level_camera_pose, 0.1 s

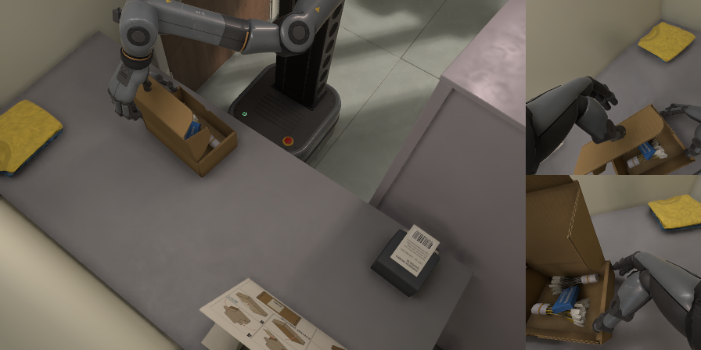R -296 1074 778, 55 72 -41, -78 28 -55, 96, tips 19 -13 121, 29 107 123, 6 107 125, -18 107 121. L -288 874 645, 15 96 25, 65 -29 70, 44, tips 17 -17 123, 26 -77 124, 6 -77 124, -15 -77 121. Base. Camera 1146, 1 89 45, 100 -1 0
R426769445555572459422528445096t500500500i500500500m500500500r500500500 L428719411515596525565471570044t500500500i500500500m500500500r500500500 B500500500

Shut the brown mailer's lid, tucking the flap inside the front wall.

R426771445553574459421526444088t485507500r500500499 L426722409517595526565469569044r500499500
